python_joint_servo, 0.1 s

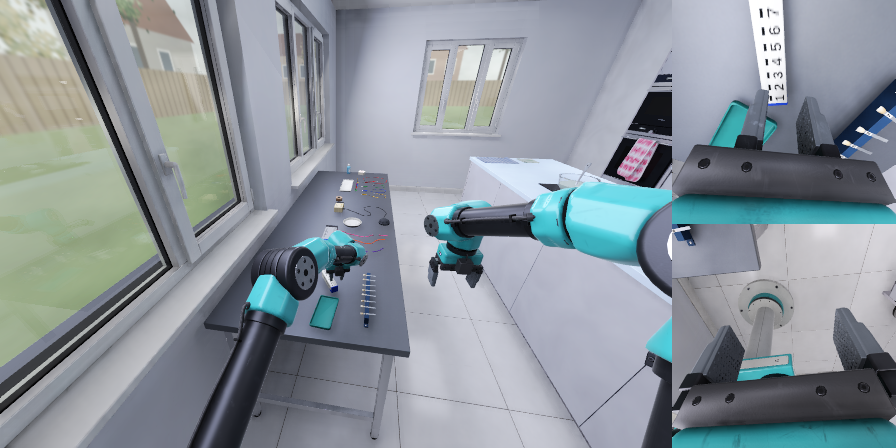R joints -9 21 103 -23 61 21, 575 -282 1079, 0 0 -100, 0 -100 0, 94. L joints -17 67 63 -36 52 51, 823 51 860, 20 9 -98, 23 -97 -4, 32. Camera 61 5 1528, 87 5 -48, 6 -100 0
right.servo_j([-0.155, 0.372, 1.801, -0.398, 1.061, 0.366])
right.gripper.move(0.094)
left.servo_j([-0.300, 1.168, 1.097, -0.626, 0.903, 0.896])
left.gripper.move(0.032)

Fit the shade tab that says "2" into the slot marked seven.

left.servo_j([-0.308, 1.184, 1.053, -0.572, 0.934, 0.700])
